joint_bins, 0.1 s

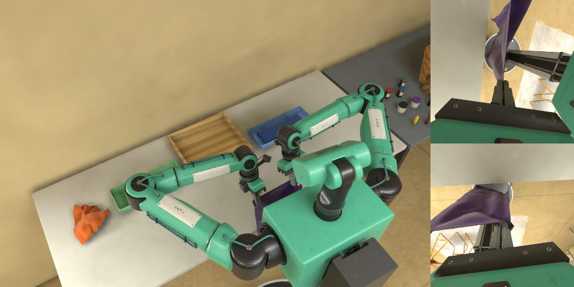R joints 95 38 -93 133 -68 87 -97, 323 -116 276, -34 -2 -94, 17 -98 -4, 3. L joints 92 32 -91 131 109 -81 10, 322 55 274, -32 -10 -94, -95 -3 32, 2. Torso joints 754. Base. Camera -326 536 1566, 58 -28 -77, -46 -89 -2

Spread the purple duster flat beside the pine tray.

125 128 126 124 121 127 124 0 126 128 125 124 121 128 125 0 128 128 128 128
